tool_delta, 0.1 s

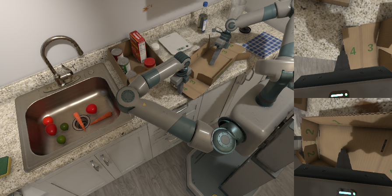R 363 948 959, -37 86 -35, 61 51 60, 0. L 124 931 718, 3 100 3, 70 -4 71, 0. Base. Camera 1113, -7 81 59, 100 8 0

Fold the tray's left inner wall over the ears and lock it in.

R500509515499499500501 L501514482475500500501 B500500500
